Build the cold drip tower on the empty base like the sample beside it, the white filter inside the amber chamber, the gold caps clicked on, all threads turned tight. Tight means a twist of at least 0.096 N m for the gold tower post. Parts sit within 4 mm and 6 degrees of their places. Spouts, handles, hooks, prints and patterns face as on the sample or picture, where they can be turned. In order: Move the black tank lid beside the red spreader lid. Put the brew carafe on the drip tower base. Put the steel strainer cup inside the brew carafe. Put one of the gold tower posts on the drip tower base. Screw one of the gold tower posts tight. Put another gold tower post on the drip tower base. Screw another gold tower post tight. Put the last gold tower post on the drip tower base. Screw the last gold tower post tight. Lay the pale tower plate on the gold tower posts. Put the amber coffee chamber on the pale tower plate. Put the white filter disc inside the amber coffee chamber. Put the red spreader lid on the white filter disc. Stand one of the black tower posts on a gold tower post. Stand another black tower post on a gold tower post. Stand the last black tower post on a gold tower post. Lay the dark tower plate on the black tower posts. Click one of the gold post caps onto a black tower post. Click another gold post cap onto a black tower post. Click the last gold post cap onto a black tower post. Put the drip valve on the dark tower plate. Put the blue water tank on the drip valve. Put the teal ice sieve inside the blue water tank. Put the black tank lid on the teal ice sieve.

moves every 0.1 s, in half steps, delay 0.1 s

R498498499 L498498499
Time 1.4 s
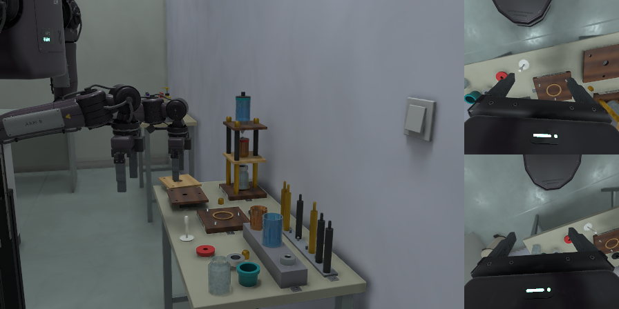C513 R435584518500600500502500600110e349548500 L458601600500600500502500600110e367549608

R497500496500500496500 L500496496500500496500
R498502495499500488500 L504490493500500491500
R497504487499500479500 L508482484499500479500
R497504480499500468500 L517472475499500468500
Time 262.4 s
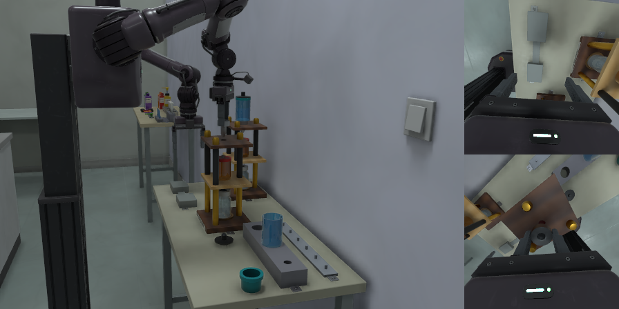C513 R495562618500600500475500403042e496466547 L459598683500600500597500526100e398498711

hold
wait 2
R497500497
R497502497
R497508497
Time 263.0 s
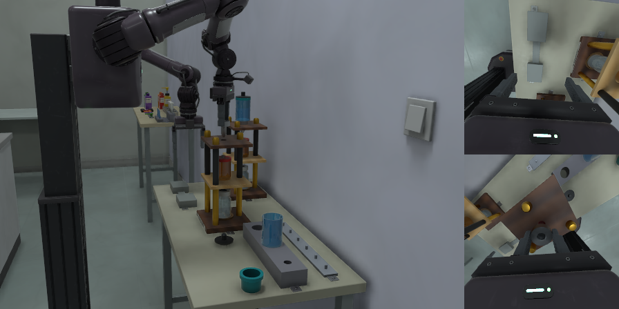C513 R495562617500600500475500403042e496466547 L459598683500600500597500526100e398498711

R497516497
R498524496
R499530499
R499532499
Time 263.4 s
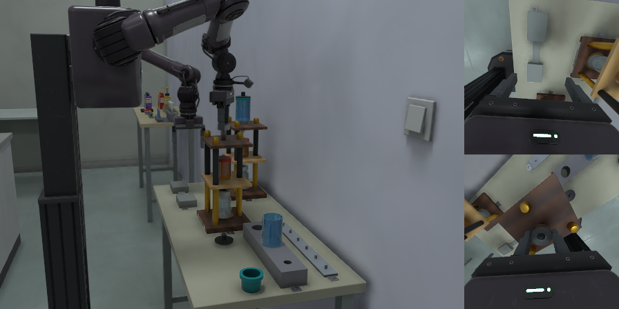C513 R495568617500600500475500403042e497469548 L459598683500600500597500526100e398498711

R497530497
R498522496
R498516496
R497510497
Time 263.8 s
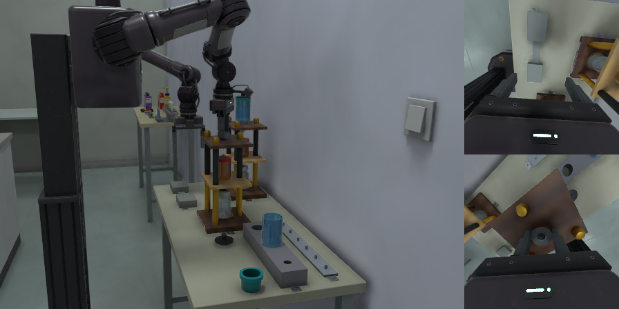C513 R495574617500600500475500403042e498473549 L459598683500600500597500526100e398498711

hold
hold
R500498497
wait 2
R497500497500500500511
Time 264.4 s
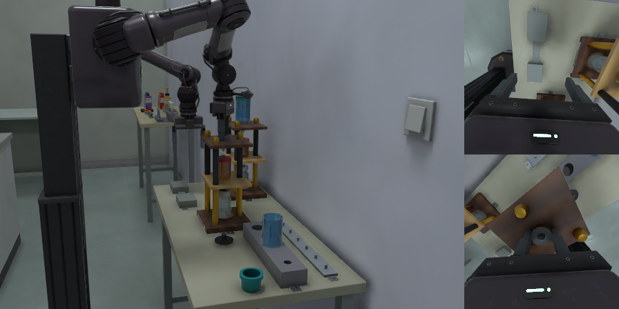C513 R495574617500600500475500403042e498473550 L459598683500600500597500526100e398498711

hold
hold
hold
R498498496
R498492496
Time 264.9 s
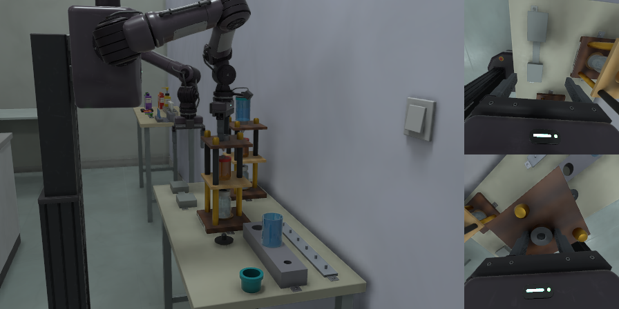C513 R495574617500600500475500403053e498473550 L459598683500600500597500526100e398498711

R500486497500500500528
R503472494
R508456488
R523446475e495466473
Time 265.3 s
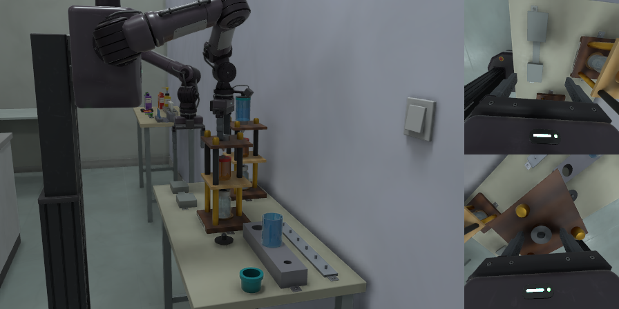C513 R496570617500600500475500403081e498470547 L459598683500600500597500526100e398498711

R543446461e496464460
R561460445e500476450
R573480432e504488443
R576504423e507500443
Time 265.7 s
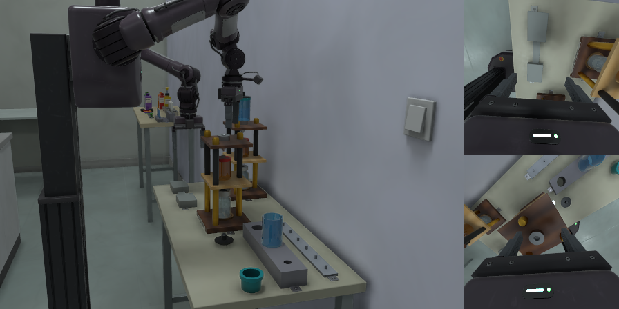C513 R509560606500600500475500403081e497464536 L459598683500600500597500526100e398498711

R570526418e510512443
R559548412e511522445
R546560411e510528446
R534568411e509530450
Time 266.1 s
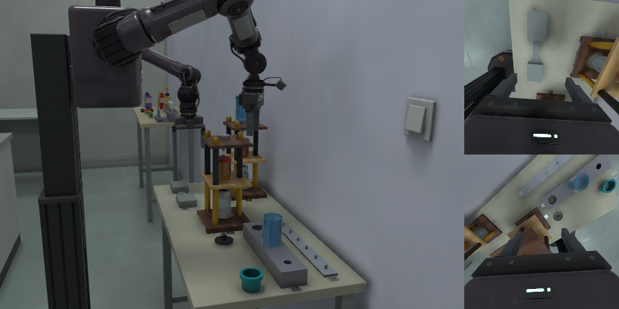C513 R522570587499600500475500403081e500468523 L459598683500600500597500526100e398498711

R529574412e510546446
R525578413e510560440
R520582412
R516582416501500499500e500560448
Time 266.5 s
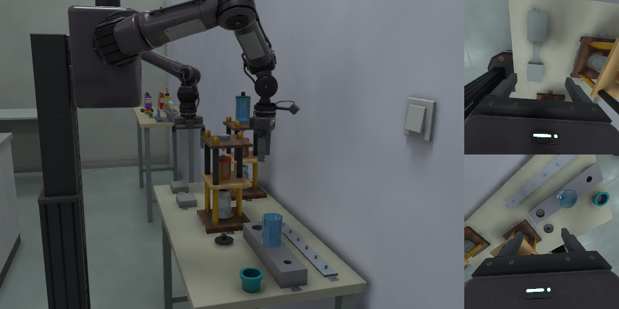C513 R528587568499600500475500403081e501479510 L459598683500600500597500526100e398498711

R512582420e496566446
R509580426e495564462
R508576436e495552473
R507562455e497544483
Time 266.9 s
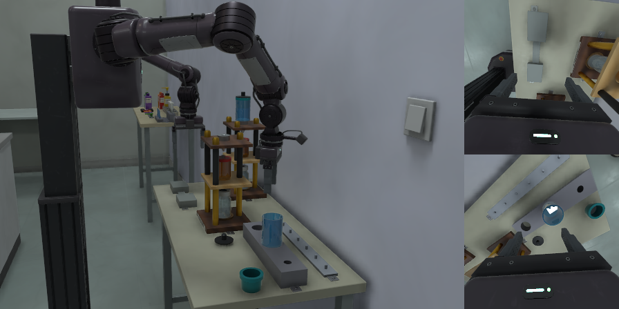C513 R531605552499600500475500403081e500492500 L459598683500600500597500526100e398498711

R503546470e497542489
R501528484
R498514493
R497504497
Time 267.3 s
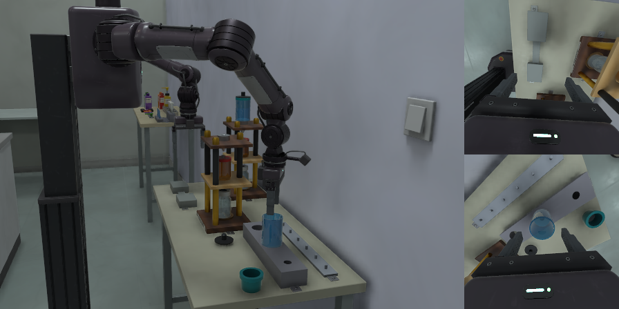C513 R532612548500600500475500403081e499498498 L459598683500600500597500526100e398498711

hold
hold
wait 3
R499500501
hold
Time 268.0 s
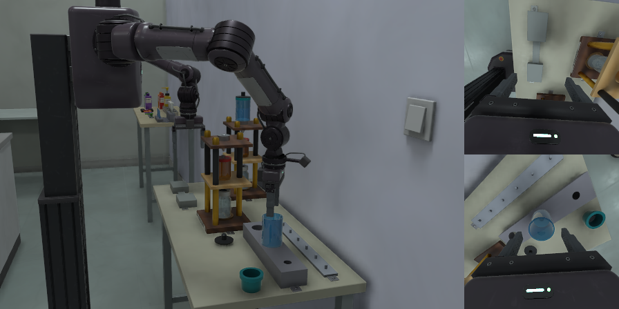C513 R532613548500600500475500403081e499498498 L459598683500600500597500526100e398498711

hold
hold
R497508497
R497520497
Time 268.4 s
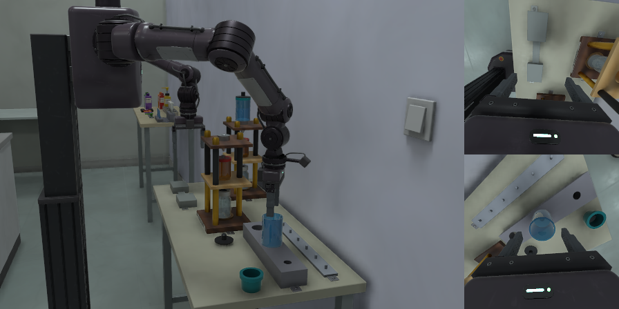C513 R532614548500600500475500403081e499498499 L459598683500600500597500526100e398498711

R499534499
R499546499
R499548499
R500540497499500499471
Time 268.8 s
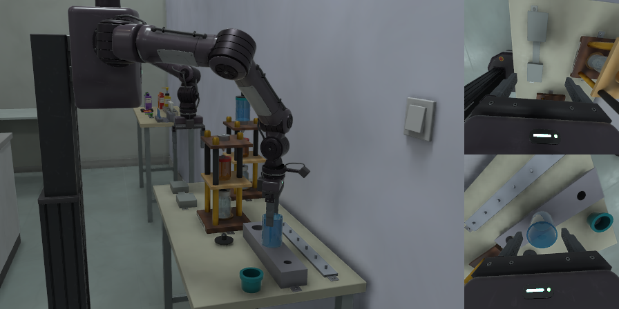C513 R532623548500600500475500403081e500504502 L459598683500600500597500526100e398498711

R499526499
R497514497
R497504497
hold
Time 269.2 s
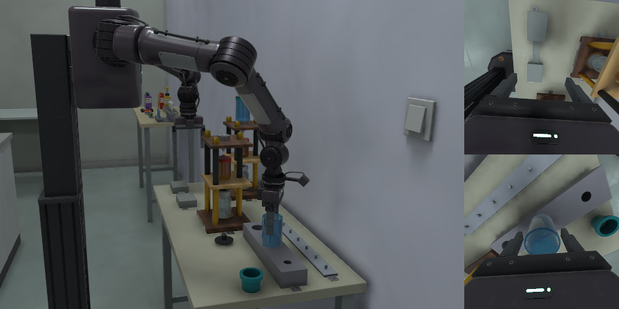C513 R532627548500600499475500403064e500506503 L459598683500600500597500526100e398498711

hold
R499500499
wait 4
R499496499
R499490499
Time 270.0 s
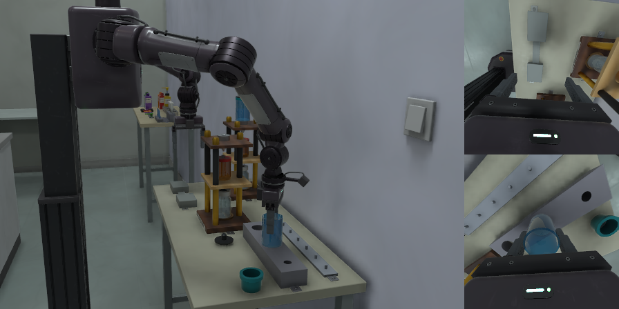C513 R532627548500600500475500403060e500506503 L459598683500600500597500526100e398498711

R499476499
R497460500
R496438504
R492418512
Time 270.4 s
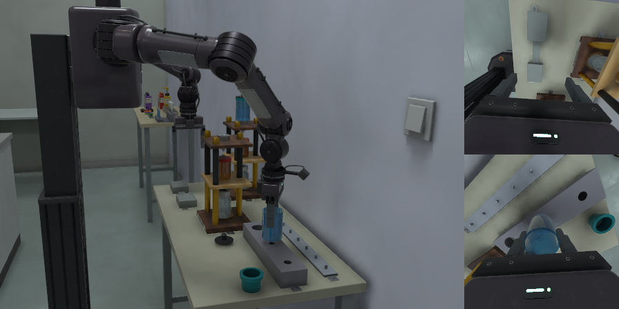C513 R531618549500600500475500403060e500502500 L459598683500600500597500526100e398498711

R486402520e497446489
R481396529e498444496
R477394542e500450506
R472396550e502456513
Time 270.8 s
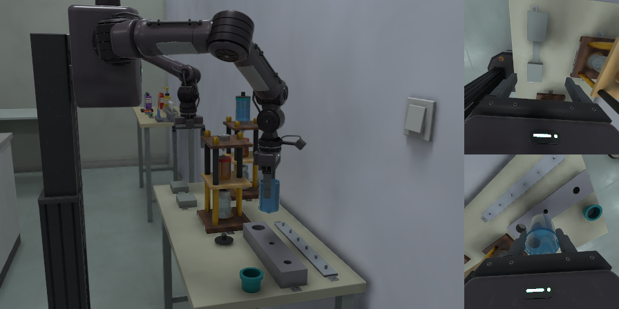C513 R527593557501600500475500403060e499490498 L459598683500600500597500526100e398498711

R466400559e505458524
R463406565e508462535
R461410570e507446548
R458414573e504440556
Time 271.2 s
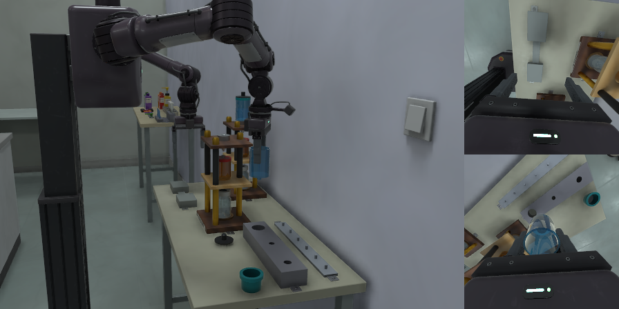C513 R520575570500600500475500403060e499479504 L459598683500600500597500526100e398497711

R455420576e499434565
R454424580e493434571
R454430583e488436577
R451438586e486450578
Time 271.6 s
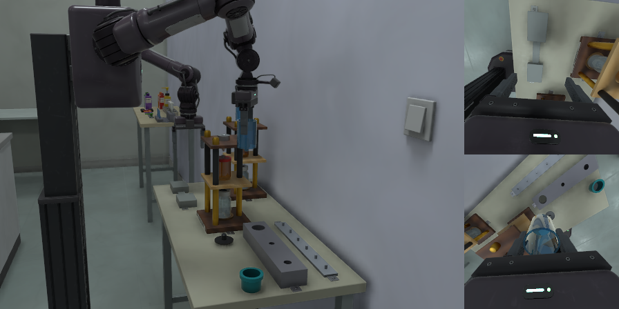C513 R509557591500600499475499403060e498465519 L459598683500600500597500526100e398498711

R449452589e487464584
R449466589e481468590
R453484585e482482585
R458498573e488500574
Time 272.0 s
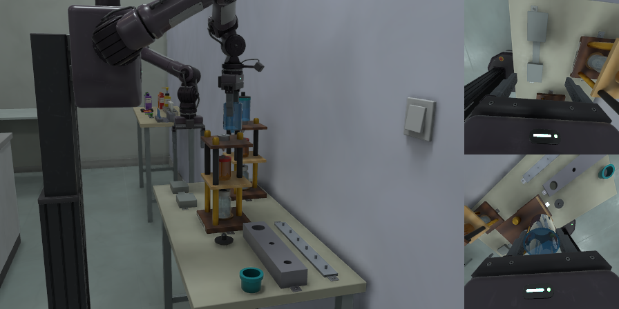C513 R500551608500600499475499403060e494458537 L459598683500600500597500526100e398497711

R469506553
R481510532
R489510514
R494506503
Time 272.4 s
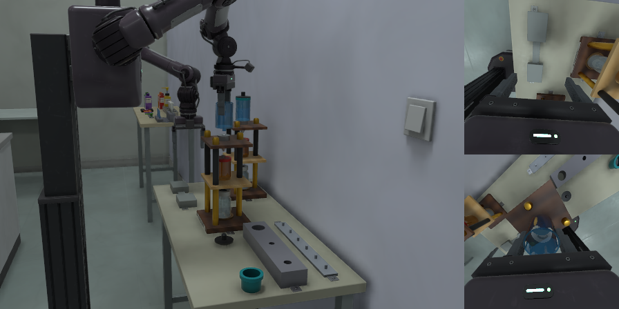C513 R495553617500600499475499403060e493459546 L459598683500600500597500526100e398498711

R496502499
hold
hold
hold
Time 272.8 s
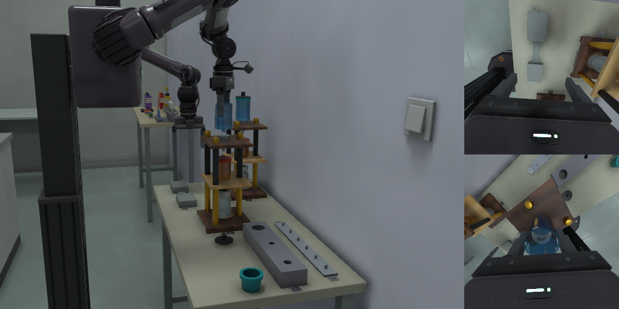C513 R495553618500600500475500403060e493460546 L459598683500600500597500526100e398498711

hold
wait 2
R500498494
hold
hold
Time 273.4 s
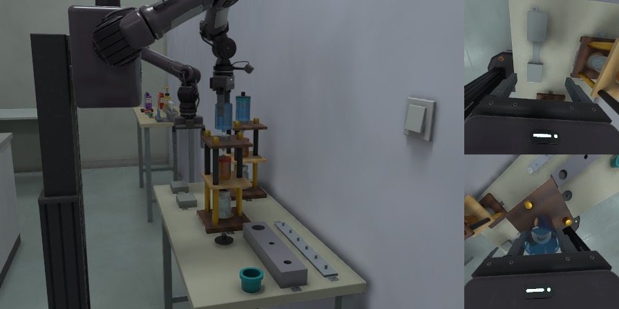C513 R495553617500600500475500403060e493460546 L459598683500600500597500526100e398498711

hold
R497502497
R497506497
R497512497
R497518497
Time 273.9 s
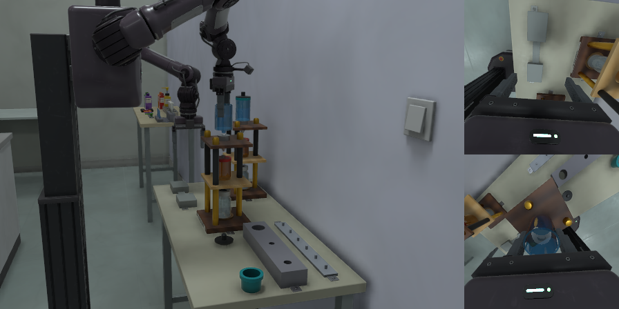C513 R495555617500600500475500403060e494461546 L459598683500600500597500526100e398498711

R497522497
R497524497
R497524497
R497528497
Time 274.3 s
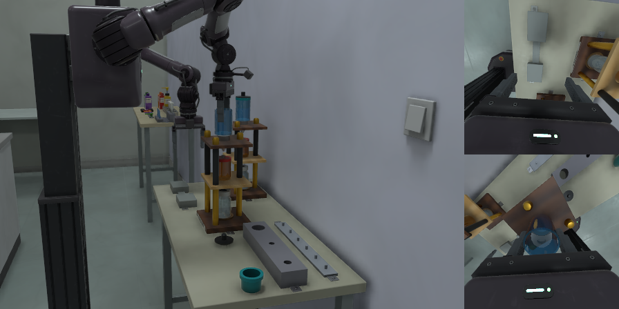C513 R495559617501600500475500403060e495463547 L459598683500600500597500526100e398498711

R497526497
R496532496
R498536496
R498538496
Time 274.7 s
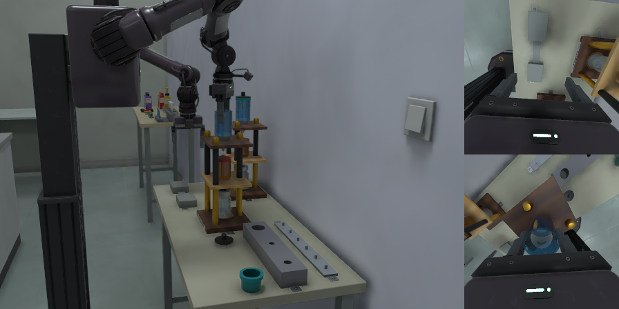C513 R495559617501600500474500403060e495463548 L459598682500600500597500526100e399497711

hold
hold
R497518494
R497502494499498501513
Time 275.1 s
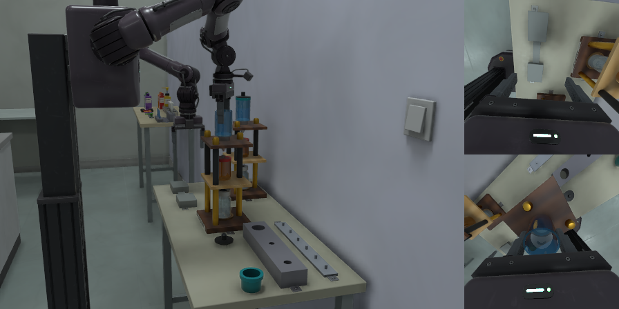C513 R495559617501600500474500403060e495464547 L459598683500600500597500526100e399498711

R496498496
hold
hold
hold
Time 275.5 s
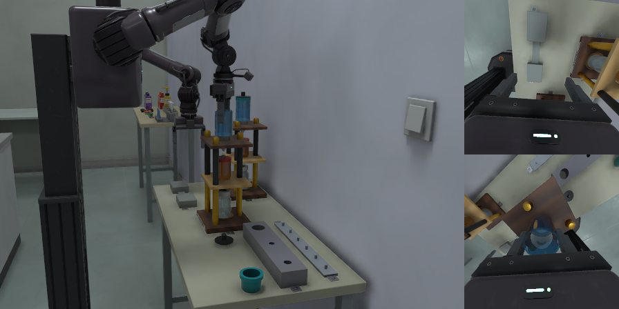C513 R495559617500600499475499403068e495463547 L459598683500600500597500526100e398498711

hold
R500498497
R500494497
R500486497
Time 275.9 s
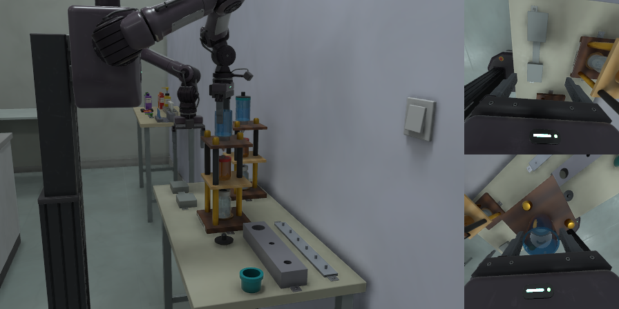C513 R495558617500600499475499403073e495463547 L459598683500600500597500526100e398498711

R497470497
R498452496500500500508e487472496
R500428492e481460488
R500412486e471446481
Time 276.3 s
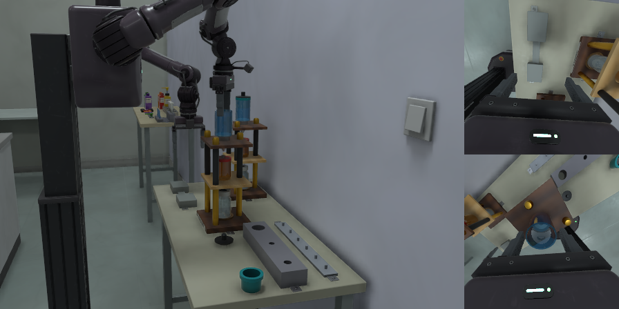C513 R495548617500600499475499403073e492457545 L459598683500600500597500526100e398497711

R502414466e467440465
R507426446e475452448
R512460426e491478434
R515498412e505500425
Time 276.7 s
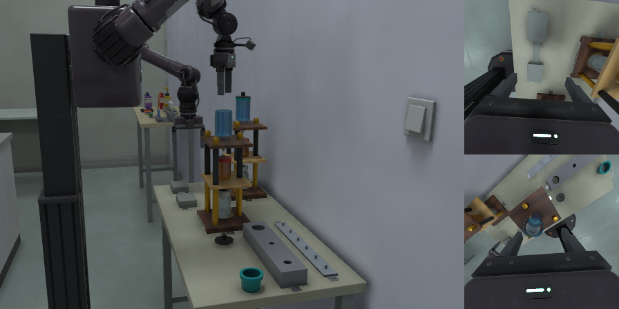C513 R497533607500600500475500403081e487447533 L459598683500600500597500526100e398498711

R517534406e515516423
R517560406e518528429
R515576409e518536434
R512580412e517544436
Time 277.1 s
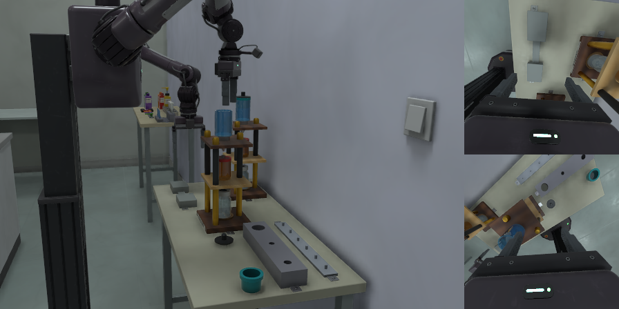C513 R501547584500600499475499403081e490452516 L459598683500600500597500526100e398498711

R512582415e518552434
R512582415e513550437
R513584413e506546442
R512584415e501550443
